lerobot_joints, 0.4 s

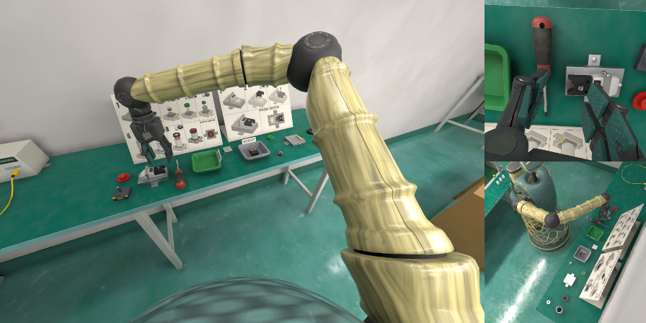R joints 118 3 75 90 -62 -78 79, 642 251 109, 1 0 -100, -3 100 0, 54. Torso joints 441. Head -6 41. Camera 134 -9 497, 75 -8 -66, -10 -99 0
{"j1.pos": 117.9, "j2.pos": 2.6, "j3.pos": 75.2, "j4.pos": 90.4, "j5.pos": -61.9, "j6.pos": -78.1, "j7.pos": 79.1, "grip.pos": 48, "t1.pos": 440.5, "pan.pos": -6.0, "tilt.pos": 41.1}

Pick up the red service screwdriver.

{"j1.pos": 113.2, "j2.pos": 4.9, "j3.pos": 81.1, "j4.pos": 91.6, "j5.pos": -67.1, "j6.pos": -83.5, "j7.pos": 33.3, "grip.pos": 48, "t1.pos": 441.1, "pan.pos": -5.8, "tilt.pos": 41.0}
